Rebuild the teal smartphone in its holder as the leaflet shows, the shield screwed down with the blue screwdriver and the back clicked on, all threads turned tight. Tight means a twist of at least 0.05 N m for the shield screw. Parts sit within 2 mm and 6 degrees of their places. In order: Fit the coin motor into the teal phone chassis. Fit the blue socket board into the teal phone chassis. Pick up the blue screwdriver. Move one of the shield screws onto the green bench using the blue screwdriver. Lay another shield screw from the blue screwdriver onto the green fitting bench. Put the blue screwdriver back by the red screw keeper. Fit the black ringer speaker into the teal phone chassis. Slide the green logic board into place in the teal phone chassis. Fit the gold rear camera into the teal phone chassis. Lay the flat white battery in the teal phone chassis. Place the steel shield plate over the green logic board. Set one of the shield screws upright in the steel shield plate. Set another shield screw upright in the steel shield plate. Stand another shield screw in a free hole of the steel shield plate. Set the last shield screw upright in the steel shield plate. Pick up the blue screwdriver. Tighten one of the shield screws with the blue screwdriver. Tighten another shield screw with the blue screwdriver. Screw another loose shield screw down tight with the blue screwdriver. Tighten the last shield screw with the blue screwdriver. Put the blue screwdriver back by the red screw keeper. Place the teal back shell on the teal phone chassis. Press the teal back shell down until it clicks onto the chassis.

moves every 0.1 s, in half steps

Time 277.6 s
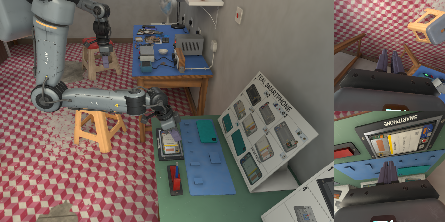C535 R518669436541591505490500599002e406611424 L420651566500600500469500595015e355554580

R501532502499500498500
R499520498
hold
hold
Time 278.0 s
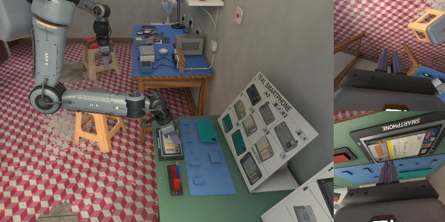C535 R518673436542591504490500599002e407611422 L420651566500600500469500595015e355554580

hold
hold
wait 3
R497492499502500482500e471488476
R495482498505500465500e448472442
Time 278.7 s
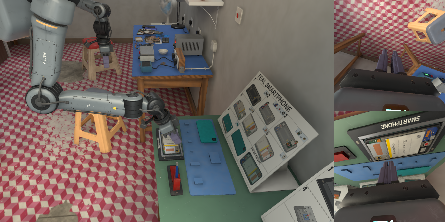C535 R518672436550586505490500599002e404610420 L421651566500600500469500595015e355554580

R488478496504500456500e444462428
R491474499505500454500e453460436
R494476500505500458500e462466452
R493480498503500465500e474476467
